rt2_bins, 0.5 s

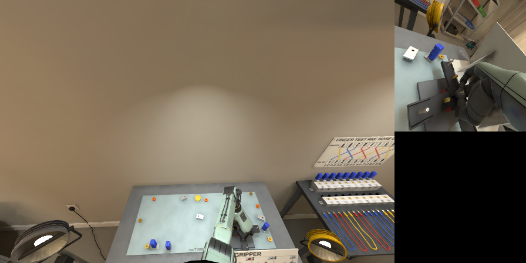R 467 -231 86, -10 10 -99, -71 -71 0, 9, tips 16 36 129, 29 76 131, 8 53 91, -13 49 82. Base. Camera 117 7 1068, 80 5 -60, 7 -100 0

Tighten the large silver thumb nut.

0 128 128 128 128 128 128 224 130 123 128 126 134 128 128 128 128 128 128 128 128 128 128
